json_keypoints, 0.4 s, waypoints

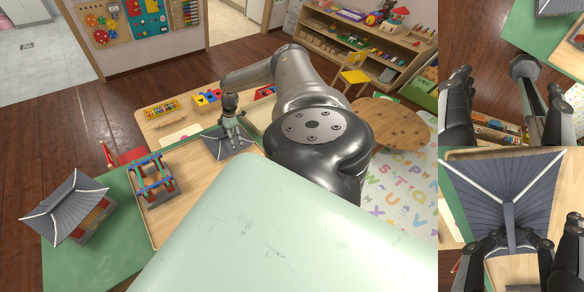R 426 -611 75, 0 1 -100, -91 41 1, 9, tips 0 -15 144, 23 95 136, 0 12 146, -23 95 135. L 405 268 443, 0 0 -100, 0 -100 0, 126, tips 0 76 145, 23 -74 147, 0 -74 147, -23 -74 147. Base. Head -55 53. Camera 97 -62 835, 34 -49 -80, -82 -57 0
{"right": {"points": [426.2, -612.5, 195.4, 439.4, -617.4, 75.3, 412.8, -605.4, 75.5], "thumb": [0.0, -15.0, 144.0], "index": [23.0, 94.9, 135.7], "middle": [0.0, 11.8, 145.9], "ring": [-23.0, 95.1, 135.4]}, "left": {"points": [404.9, 267.7, 562.7, 404.7, 194.7, 442.6, 404.8, 340.8, 442.7], "thumb": [0.0, 75.7, 144.9], "index": [23.0, -74.1, 146.5], "middle": [0.0, -74.1, 146.5], "ring": [-23.0, -74.1, 146.5]}, "base": [0.0, 0.0, 0.000], "head": [-0.960, 0.931]}

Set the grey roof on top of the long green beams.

{"right": {"points": [435.3, -585.0, 248.3, 444.6, -587.2, 128.3, 425.7, -581.0, 128.3], "thumb": [0.0, 8.9, 131.0], "index": [23.0, 84.8, 141.9], "middle": [0.0, -24.6, 122.2], "ring": [-23.0, 85.9, 141.3]}, "left": {"points": [404.2, 267.8, 563.0, 404.1, 194.8, 442.9, 404.2, 340.9, 443.0]}}
